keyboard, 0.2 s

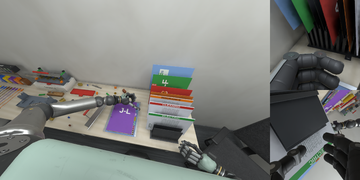R 299 628 95, -61 29 74, -76 -50 -42, 32, tips 0 -26 145, 23 23 147, 0 24 147, -23 24 147. L 14 643 443, 87 37 33, 25 26 -93, 55, tips 0 94 133, 23 22 98, 0 22 98, -23 22 98. Base. Head 10 50. Camera 798, 0 77 64, 100 0 0

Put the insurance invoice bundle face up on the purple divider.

R> d46 r2 w5 i3 q5 l5 L> d28 f8 w5 i1 q2 l2
